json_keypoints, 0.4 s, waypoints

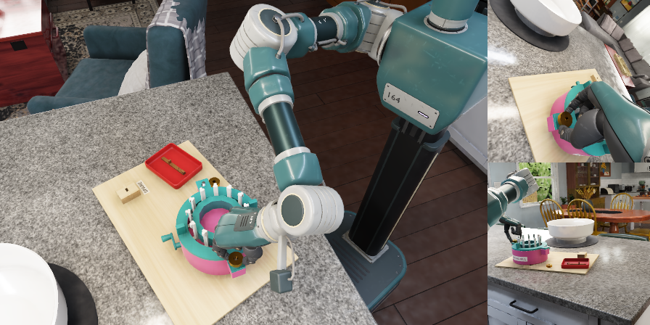R 607 30 106, -2 -6 -100, 59 -80 3, 10, tips 14 29 124, 15 66 125, 7 43 65, -10 40 58, -21 40 53. Base. Camera 785 281 721, -41 -52 -75, -78 62 -1
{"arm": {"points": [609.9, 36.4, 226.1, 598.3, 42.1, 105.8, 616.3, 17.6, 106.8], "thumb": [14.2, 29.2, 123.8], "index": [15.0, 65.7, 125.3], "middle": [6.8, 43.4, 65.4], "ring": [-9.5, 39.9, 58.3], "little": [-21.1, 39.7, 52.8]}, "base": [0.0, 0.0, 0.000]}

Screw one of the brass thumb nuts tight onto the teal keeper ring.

{"arm": {"points": [609.6, 37.2, 226.5, 602.6, 39.1, 106.4, 611.2, 21.1, 107.2], "thumb": [16.4, 35.2, 122.5], "index": [16.1, 57.5, 123.4], "middle": [6.8, 44.4, 63.9], "ring": [-10.5, 42.1, 57.0], "little": [-21.2, 41.1, 51.3]}}
